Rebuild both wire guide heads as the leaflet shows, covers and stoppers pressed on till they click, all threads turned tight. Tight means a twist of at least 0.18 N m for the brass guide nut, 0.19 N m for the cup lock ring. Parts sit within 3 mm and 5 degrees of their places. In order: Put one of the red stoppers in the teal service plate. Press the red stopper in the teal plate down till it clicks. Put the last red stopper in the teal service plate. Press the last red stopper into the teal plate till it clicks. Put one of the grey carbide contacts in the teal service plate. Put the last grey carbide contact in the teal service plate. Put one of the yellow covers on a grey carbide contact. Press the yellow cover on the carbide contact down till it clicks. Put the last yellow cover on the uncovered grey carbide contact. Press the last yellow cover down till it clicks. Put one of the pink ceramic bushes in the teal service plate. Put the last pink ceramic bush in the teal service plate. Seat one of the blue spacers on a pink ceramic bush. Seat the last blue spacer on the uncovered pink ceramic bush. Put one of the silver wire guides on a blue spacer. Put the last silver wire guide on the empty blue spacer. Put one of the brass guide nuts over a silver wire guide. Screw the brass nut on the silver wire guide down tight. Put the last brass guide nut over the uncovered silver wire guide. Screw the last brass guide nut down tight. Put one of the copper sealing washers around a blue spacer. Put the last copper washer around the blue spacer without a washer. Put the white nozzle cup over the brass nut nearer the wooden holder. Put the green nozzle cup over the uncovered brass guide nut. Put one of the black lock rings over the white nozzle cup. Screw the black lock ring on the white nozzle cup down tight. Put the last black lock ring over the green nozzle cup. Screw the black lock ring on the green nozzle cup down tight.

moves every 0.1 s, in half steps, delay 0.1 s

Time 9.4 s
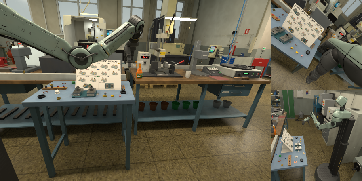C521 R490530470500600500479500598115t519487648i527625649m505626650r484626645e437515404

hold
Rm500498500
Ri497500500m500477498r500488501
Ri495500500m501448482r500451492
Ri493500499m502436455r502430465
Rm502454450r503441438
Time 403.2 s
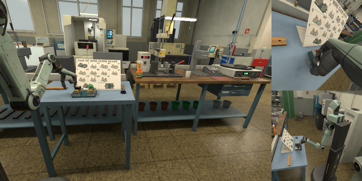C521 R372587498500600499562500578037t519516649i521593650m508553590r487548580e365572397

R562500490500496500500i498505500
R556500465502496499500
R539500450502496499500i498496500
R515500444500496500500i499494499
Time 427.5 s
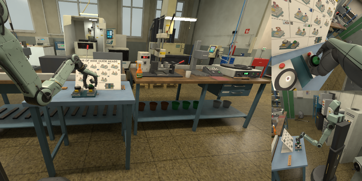C521 R411587505500600500575500566038t520517649i520596650m508552590r487548580e375569407

R499500494500456500500
R494500487501480502500
R501500476
R521500461500500500500
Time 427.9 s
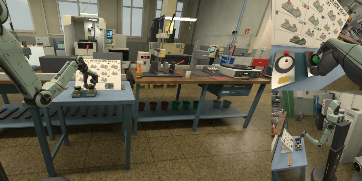C521 R411587504500600500547500588038t520517649i520596650m508552590r487548580e377570403

R522502449i500496500
R506500442i500493500
R480500449i500492500
R456502464i501492500
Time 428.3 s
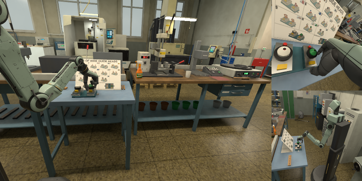C521 R414587494500600500546500589041t520516649i519600650m508552590r487548580e376572396

R440502488
R437502513
R450502536
R469502552i501503500
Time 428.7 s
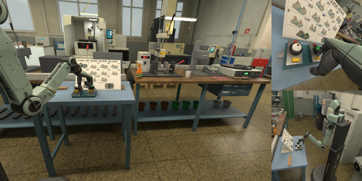C521 R403587490500600500547500588036t520516649i520590650m508552589r487548580e372573390

R494500555i500506500
R522498550i500507500
R542500533i499506500
R558500511i498507500
